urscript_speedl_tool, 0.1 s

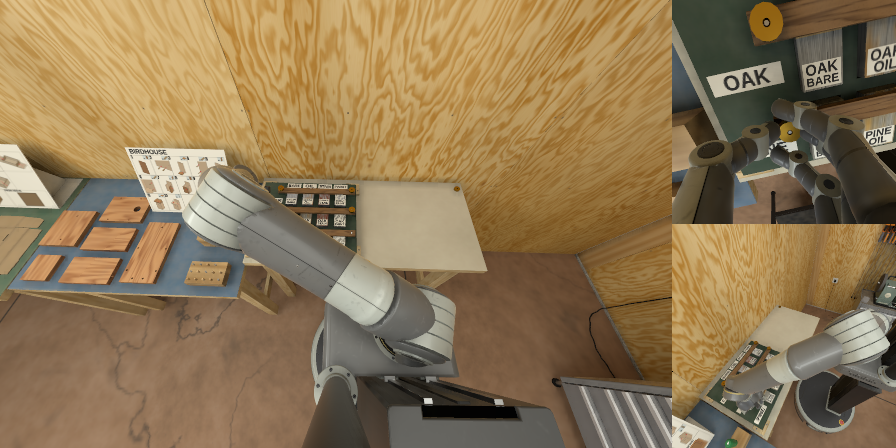R -270 809 449, 8 100 -3, 96 -9 -28, 21, tips 0 -16 175, 30 -5 172, 0 29 179, -30 -5 173. Base. Camera 879, 0 87 50, 100 0 0

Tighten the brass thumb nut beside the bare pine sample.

speedl(in_tool([0.000, 0.000, 0.000, 0.00, 0.00, 0.00]), a=5)
rq_move(212)
set_thumb([0.000, -0.016, 0.000])
set_index([0.000, 0.015, 0.000])
set_middle([0.000, 0.015, 0.001])
set_ring([0.000, 0.015, 0.000])
set_base([0.000, 0.000, 0.01])
